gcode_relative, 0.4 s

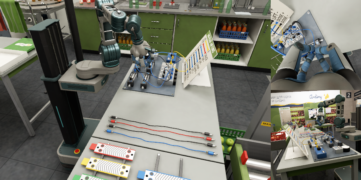R 455 -69 1058, 18 24 -95, -97 -13 -21, 8, tips 0 -17 156, 10 0 153, 0 10 153, -19 0 157. Base. Camera 572 -1043 1584, -14 80 -59, 99 17 -1

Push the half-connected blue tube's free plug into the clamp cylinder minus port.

G91 G1 X-18.1 Y34.2 Z-45.3 A11.2 B-8.1 C15.3 S0.0
